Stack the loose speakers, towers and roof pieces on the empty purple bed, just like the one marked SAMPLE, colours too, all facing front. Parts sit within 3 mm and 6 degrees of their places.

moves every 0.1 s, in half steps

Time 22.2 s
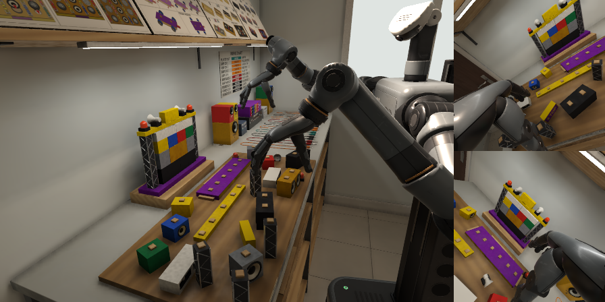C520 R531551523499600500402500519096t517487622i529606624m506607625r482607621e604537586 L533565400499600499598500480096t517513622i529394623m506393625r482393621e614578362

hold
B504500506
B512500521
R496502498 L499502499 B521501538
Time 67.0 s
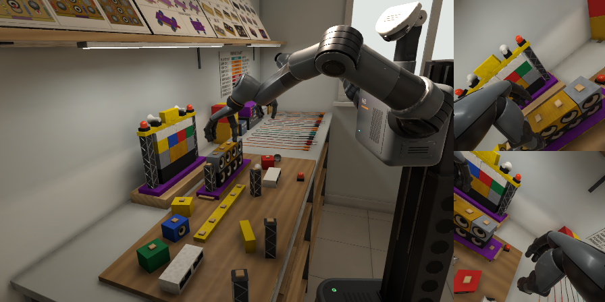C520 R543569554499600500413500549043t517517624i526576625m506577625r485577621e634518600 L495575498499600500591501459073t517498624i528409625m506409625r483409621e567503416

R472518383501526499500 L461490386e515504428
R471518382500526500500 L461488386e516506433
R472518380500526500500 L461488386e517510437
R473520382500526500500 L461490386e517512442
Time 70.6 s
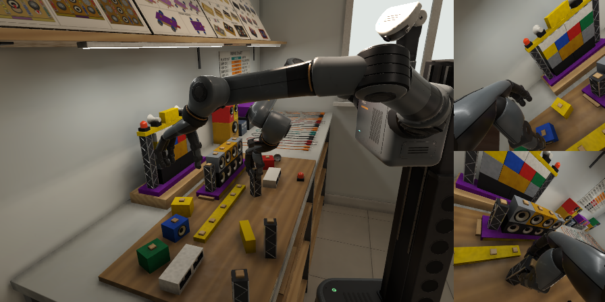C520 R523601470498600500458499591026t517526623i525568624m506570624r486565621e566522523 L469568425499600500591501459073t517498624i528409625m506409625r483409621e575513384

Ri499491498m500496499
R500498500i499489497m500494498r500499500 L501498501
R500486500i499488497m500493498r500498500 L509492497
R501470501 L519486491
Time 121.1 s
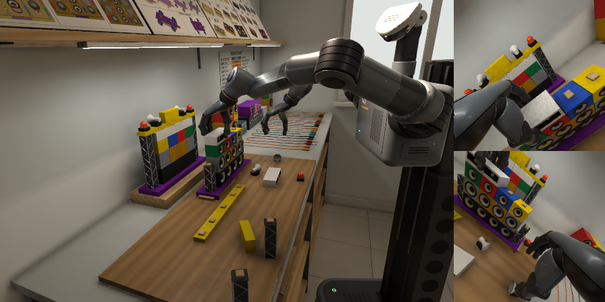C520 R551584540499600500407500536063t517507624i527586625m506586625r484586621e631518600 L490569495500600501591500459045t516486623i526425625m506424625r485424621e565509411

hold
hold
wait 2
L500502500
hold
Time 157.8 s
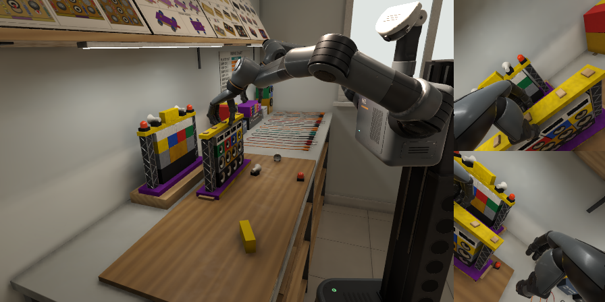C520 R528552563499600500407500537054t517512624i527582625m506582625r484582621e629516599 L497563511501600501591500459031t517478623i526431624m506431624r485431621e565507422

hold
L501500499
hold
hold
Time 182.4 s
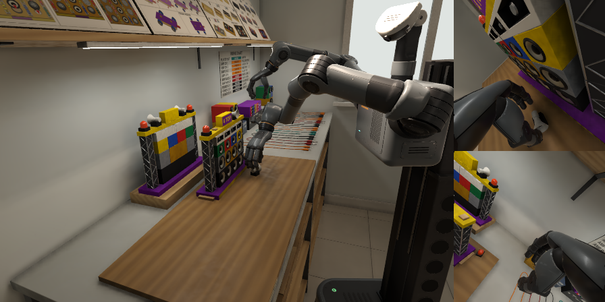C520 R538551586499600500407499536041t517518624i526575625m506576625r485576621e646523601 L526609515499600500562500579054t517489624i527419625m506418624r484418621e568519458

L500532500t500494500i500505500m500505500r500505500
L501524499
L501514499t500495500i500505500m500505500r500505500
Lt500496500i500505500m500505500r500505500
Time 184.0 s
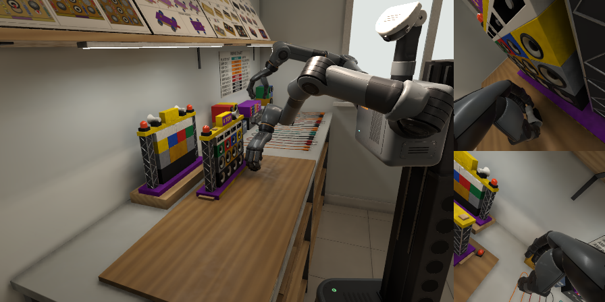C520 R538552586499600500407499536041t517518624i526575625m506576625r485576621e646523601 L526607515499600501562500579035t516479624i526427625m506429624r486434621e569518458

L500404500t502485497e513448482
L501398499e513450482
L500398497t503483497i499512498m500504499e515456483
L499398499t503482496i499513497m500505499e516460485
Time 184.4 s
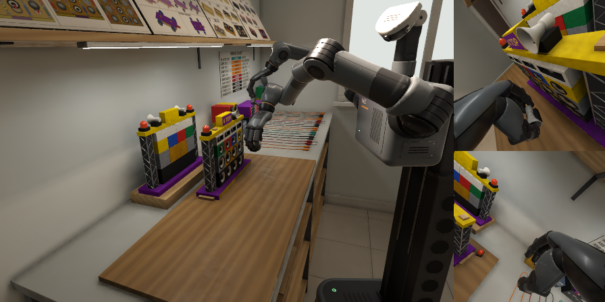C520 R538551586499600500407499536041t517518624i526575625m506576625r485576621e646523601 L526585515499600501562500579035t516479623i526427625m506429624r486434621e572507454

L499396501e519462488
R499498499 L499396501499500499500e519464491
R496496496500498500500 L494398497499504499500e519466488
R490496493 L489400491500512500500e516468479
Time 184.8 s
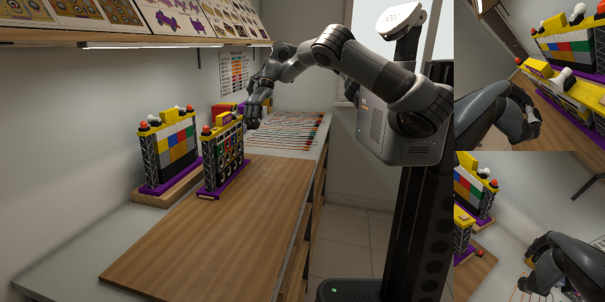C520 R537551586499600500406499535041t517518624i526575625m506576625r485576621e645522601 L526562514500600500563500578034t516479623i526428625m506429625r486434621e576499451

R481512483500496500500 L474410481500524500500e509470463
R468536472500494500500 L460424472500538500500e501474449
R454560461500492500500 L447448465500552500500e493482432
R443574452500490500500 L439470459500560500500e487492419
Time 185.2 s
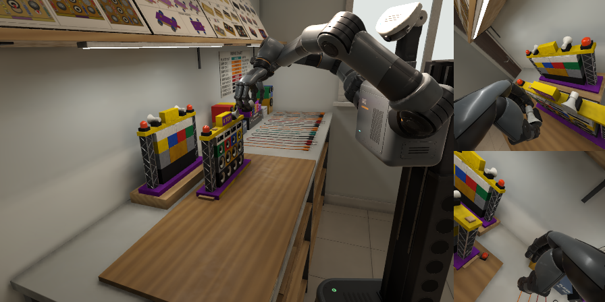C520 R531558581500600500405500531041t517518624i526575625m506576625r485576621e639521601 L518545509500600500582500557034t516479623i526428625m506429625r486434621e576493440

R438578449500490500500 L435486457500562500500e481502413
R438582449500490500500 L433494456500564500500e481512413
R438584449500488500500 L435496454500566500500e484520416
R439584450499488501500 L436496456501566501500e484528422
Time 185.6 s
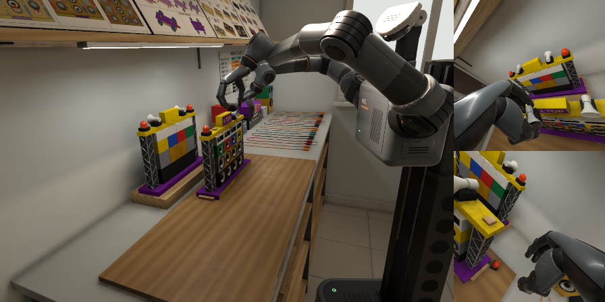C520 R517576569501600500403501523041t517518624i526575625m506576625r485576621e623519599 L503543499500600499599500512034t516479623i526428625m506429625r486434621e572495421

R447586459500492503500 L437496460503564500500e485532435
R458588468500494503500 L440500460503560500500
R472588479500494503500 L454516469501546501500
R485582487 L468534478500532500500
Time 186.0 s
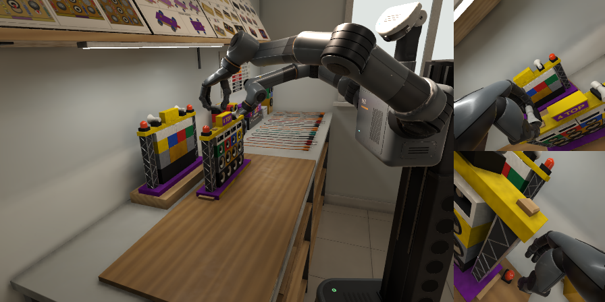C520 R508596561500600500401500517041t517518624i526575625m506576625r485576621e609523596 L491544491499600500595501469034t516479623i526428625m506429625r486434621e569503410

R493562496 L485542490500518500500
R500542500 L496540498
R501524501500500500500 L500528500t504482496
R501514501 L503514500
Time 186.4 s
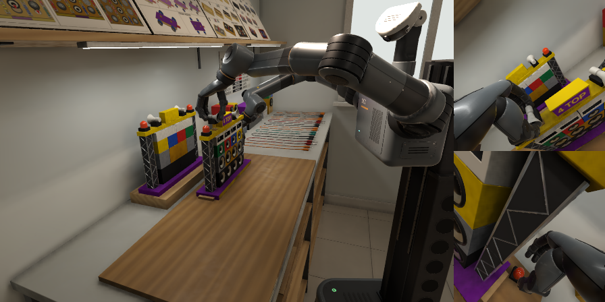C520 R507606561500600500401500517041t517518624i526575625m506576625r485576621e605525596 L489552490499600500592501461034t516479623i526428625m506429625r486434621e567507407

R500506500 L501508499
hold
R500502500
hold
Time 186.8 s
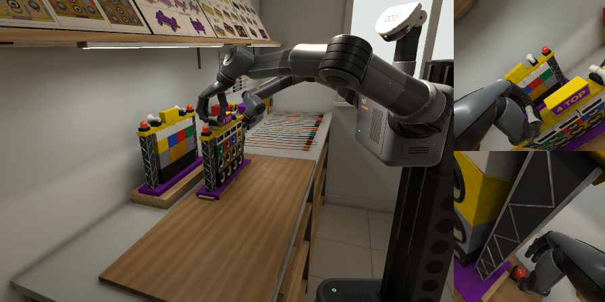C520 R507607561500600500401500517041t517518624i526575625m506576625r485576621e605526596 L489553489499600500592501461034t517479624i526427625m506430624r486434621e567508407

hold
hold
R501512499500498500500 L501502499504498499500
R501524499 L503504497507496496500
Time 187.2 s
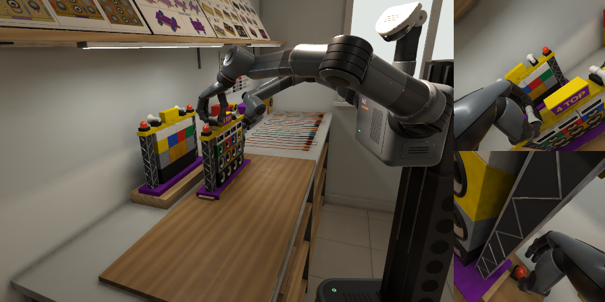C520 R507609561500600500401500516041t517518624i526575625m506576625r485576621e605526596 L489553489500600502593501462034t517479624i526427625m506430624r486434621e567508407

R501534499500498500500 L503506497506496497500
R499538499t500503500i500497500m500497500r500497500 L504508499504498499500
R500536500t500505500i499495500m500495500r500495500 L503510500
R501528501t500505500i500495500m500495500r500495500 L500512500e501498501
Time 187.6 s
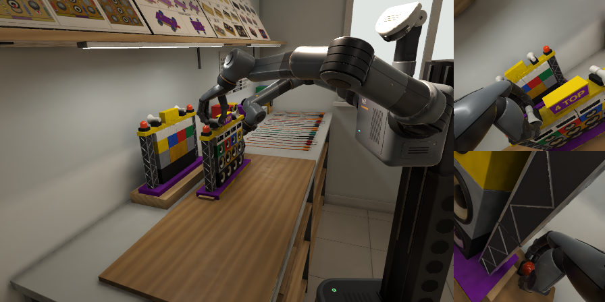C520 R507617560500600500401500515035t517521624i526572625m506572625r485572621e602529595 L489555489501600505593501464034t517479624i526427625m506430624r486434621e567509405

R501516501t500505500i499495500m500495500r500495500e493498496 L500514500
Rt500504500i499495500m500495500r500495500e497492497 L503512500
Rt500504500i499495500m500495500r500495500
Rt500504500i499494500m500495500r500495500
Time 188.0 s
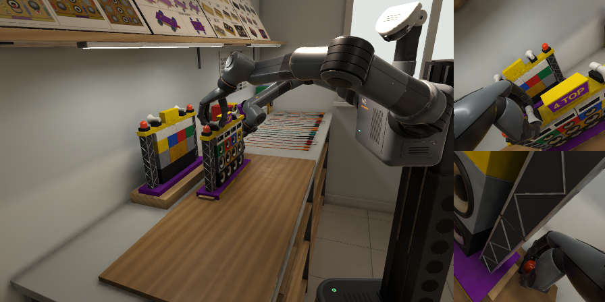C520 R507618561500600500401500515026t517524624i525567625m506567625r486566621e601528594 L490557489501600505593501463034t517479624i526427625m506430624r486434621e567508405

Rt500501500i500499500m500499500r501494500 L500500500
Rt501508498i500496498m500499499
Rt501515496i499493497m500497498
Rt502519494i499490497m500495498
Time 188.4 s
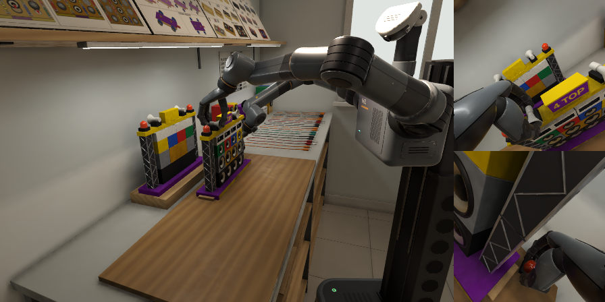C520 R507618561500600500401500515024t517527623i525566624m506567624r486561621e601528594 L489557489501600505593501464034t517479624i526427625m506430624r486434621e567508405

R500496500t502517495 Lt502487497i499510498m500503499
R500482500t502517495i499489497m500493498r500499500 L500498500t501495500i500503500m500501500
R500462500t502516496i499488497 Lt500501500i500499500m500499500r500499500
R501436499 Lt500501500i500499500r500498500
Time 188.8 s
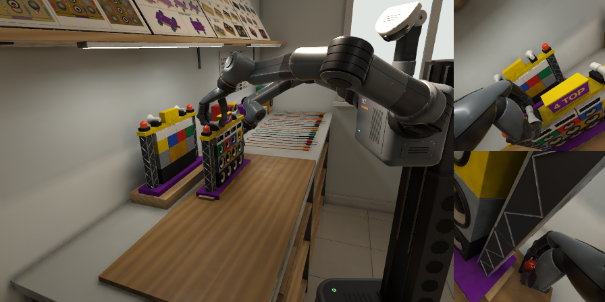C520 R507614561500600500401500515023t517527623i525566625m506567625r486561621e603527595 L489557489501600505593501464036t517480624i526427625m506429625r486434621e567508405

R501414499 Lt500501500i500498500m500498500r500497500
R500400497 L501498499t500502500i500498500m500497500r500497500
R500396500 L500496500t500505500i501495500m500493500r499493500
R500394500 L500486500t500508500i501492500m500491500r499487500
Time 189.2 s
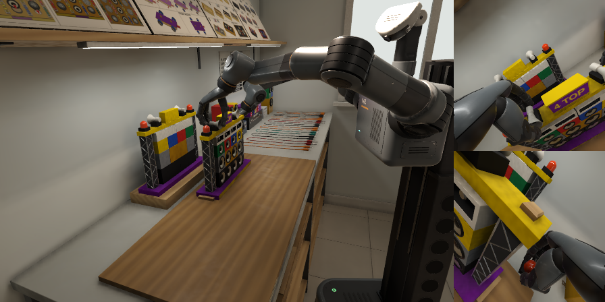C520 R507590561499600500401499516023t516527623i525566625m506567625r486560621e609522596 L489557489501600505593501464045t517484624i526422625m506424625r485428621e567508405

R500394497 L501472499t500506500i501494500r499488500
R502394496 L504446496i500497500
R502394490500502500500 L507426490497500500500
R505392479500508500500e499470487 L512420483496500501500
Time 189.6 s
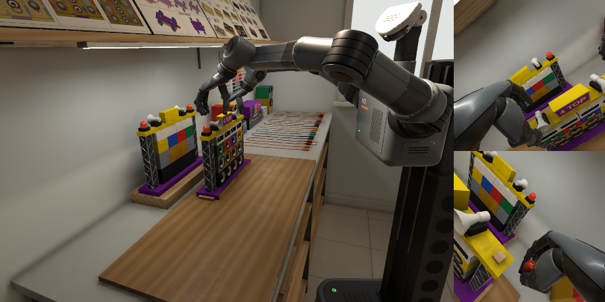C520 R507567559499600500401499517023t516527623i525566625m506567625r486560621e612518596 L491544488501600504593501463054t517489624i527418625m506418625r484418621e568505405

R509396463500514500500e491464481 L515426478494500503500
R513414447501520499500 L516444476
R514436437501526499500 L515468481496500501500
R511470442500524500500 L506486489
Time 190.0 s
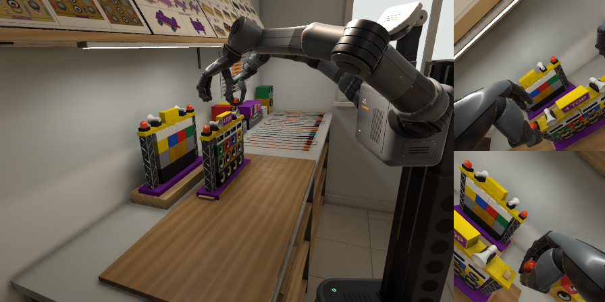C520 R510550547499600500406499533023t516527623i525566625m506567625r486560621e609511591 L494533483499600501593501463054t517489624i527418625m506418625r484418621e572501403

R508500456500518500500
R505526476
R503538492500504500500
R501532499
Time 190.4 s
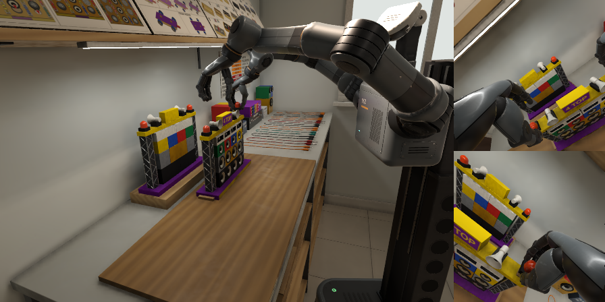C520 R511555543499600500408499539023t516527623i525566625m506567625r486560621e605510589 L494533483499600500593501463054t517489624i527418625m506418625r484418621e572501403

R500516500
R501508499
R501504499
R500502500
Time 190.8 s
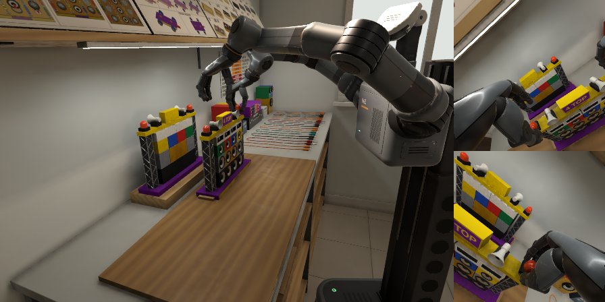C520 R511557543499600500408499539023t516527623i525566625m506567625r486560621e605511590 L494533483499600500593501463054t517489624i527418625m506418625r484418621e572501403

hold
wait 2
R501504499501502501500
R503510500501502504500
R503512500
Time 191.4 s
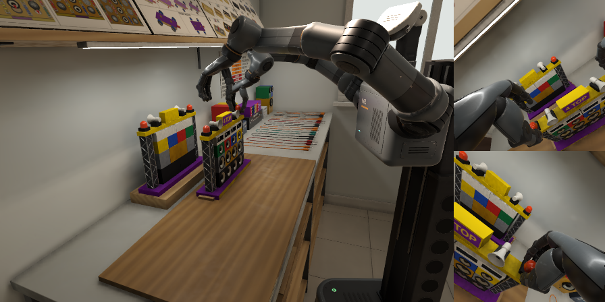C520 R511558543497600501408497540023t516527623i525566625m506567625r486560621e606511590 L494533483499600500593501463054t517489624i527418625m506418625r484418621e572501403

R501512501
R500512500
R500512500
hold
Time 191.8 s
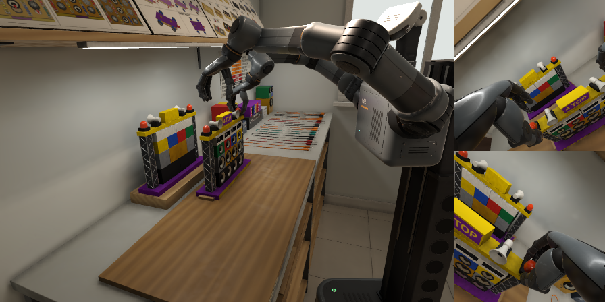C520 R511561543497600500408497540023t516527623i525566625m506567625r486560621e605511590 L494533483499600500593501463054t517489624i527418625m506418625r484418621e572501403

hold
Rt503517496
hold
Rt503513497i499492498m500495498 L500498500
Rt501504499i500497499m500498499 L500490500
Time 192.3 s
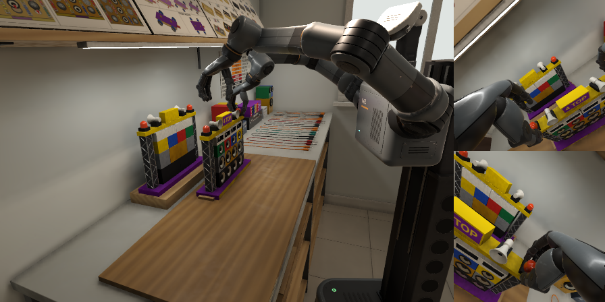C520 R511561543497600500408497540023t517527623i525566625m506566625r486560621e606512590 L494533483499600500593501464054t517489624i527418625m506418625r484418621e572501403

Rt500499500i500501500m500501500r500501500 L500482500t500502500i500498500m500498500r500498500
R500498500t499499500i500501500m500502500r500502500 L500478500t500508500i501493500m500492500r499492500
Rt499499500i500502500m500502500r500503500 L501478501t500513500i501487500m500487500r499487500e507488507
Rt500498500i500502500m500503500r500503500 L501486499t500513500i501488500m500487500r499487500
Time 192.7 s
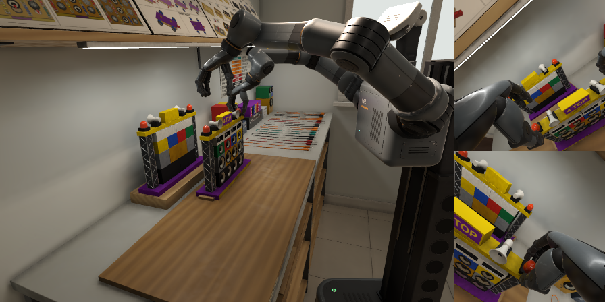C520 R511561543497600500408497540027t516524624i525568625m506568625r486562621e606512590 L494529483499600500593501463068t517495624i527411625m506411625r484411621e573499405

R500496500t500495500i501506500m500505500r499507500 L501494499
R500484500t500493500i501507500m500506500r499511500
R501466499t500495500m500505500r499511500
R510440496500502500500
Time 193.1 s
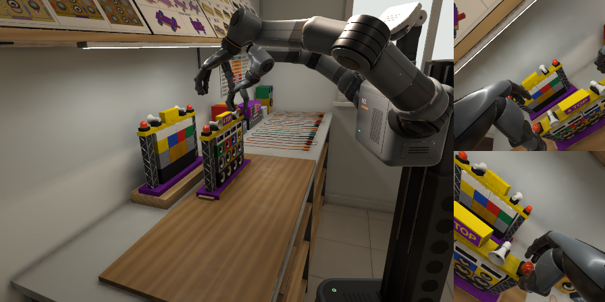C520 R511557543497600501408497540039t516519624i526574625m506574625r485573621e606511590 L494528483499600500593501463084t517504624i528404625m506403625r483403621e573499405

R523420489e512476492
R546424479500504500500t500494500i501506500m500506500r499507500
R570444469500504497500t500491500i501509500m500509500r499509500
R590478461500506497500
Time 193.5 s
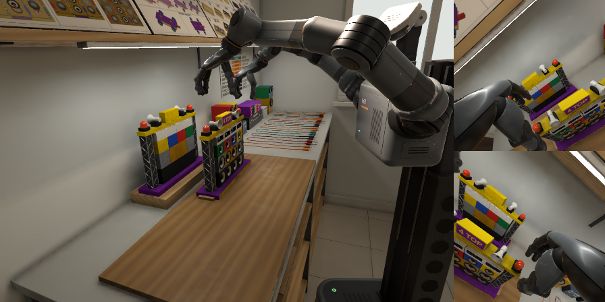C520 R521542539497600500409498542050t516514624i527580625m506580625r484580621e610507590 L494528483499600500593501463084t517504624i528404625m506403625r483403621e573499405

R602506456500508497500m500504500
R602520456500508497500
R590524461500506497500
R566520471500504497500e516494502
